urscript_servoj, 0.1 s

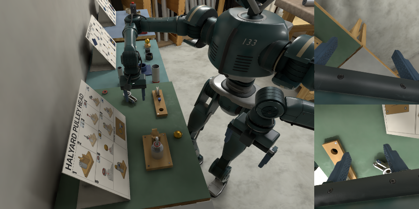R joints 84 59 -90 114 -95 87 0, 413 -254 138, 0 0 -100, 82 -58 0, 66. L joints 92 66 -84 128 -84 95 -118, 350 248 214, -1 -1 -100, 0 100 -1, 110. Torso joints 410. Base. Camera 773 333 746, -46 -55 -69, -75 66 -2
servoj([1.4595, 1.0382, -1.5624, 1.9864, -1.6575, 1.5171, -0.0044]) # right
rq_move(103) # right
servoj([1.5992, 1.1508, -1.4638, 2.2292, -1.4706, 1.6661, -2.0583]) # left
rq_move(0) # left
set_torso([0.410])
set_base([0.000, 0.000, 0.0000])

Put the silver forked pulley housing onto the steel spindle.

servoj([1.4301, 1.1888, -1.5631, 2.0134, -1.6713, 1.4861, -0.1958]) # right
set_base([0.000, 0.000, -0.0001])
